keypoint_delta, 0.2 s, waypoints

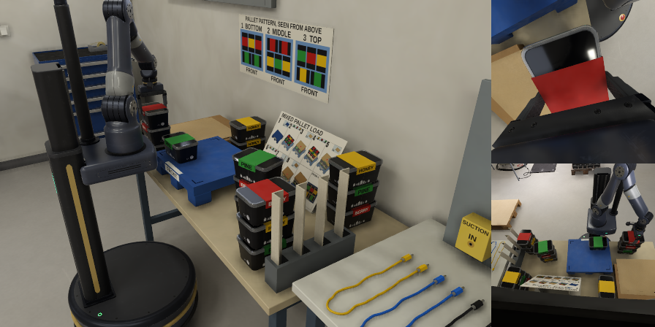R -454 602 1852, 0 100 0, -88 0 -48, 109. Base. Camera 841, -1 44 90, 100 2 0

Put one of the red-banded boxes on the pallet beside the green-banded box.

R505475500486499489512499510 B500500500
